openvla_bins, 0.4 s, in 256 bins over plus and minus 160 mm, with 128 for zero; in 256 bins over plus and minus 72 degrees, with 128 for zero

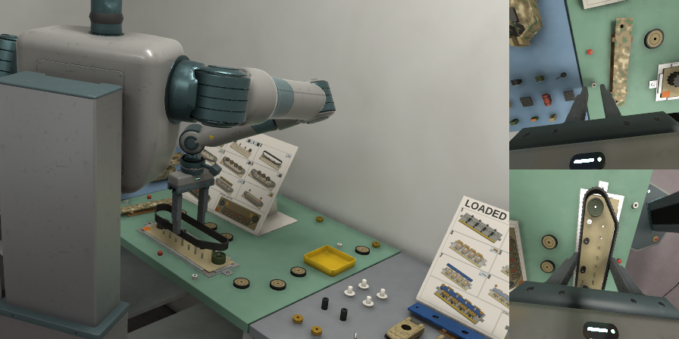R -187 159 1786, -9 93 34, -72 18 -67, 76. L -418 58 2051, -8 93 35, 69 31 -66, 30. Base. Camera 1658, 8 -93 -35

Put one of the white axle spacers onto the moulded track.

129 135 129 130 128 129 131 127 140 133 128 128 128 60 128 128 128
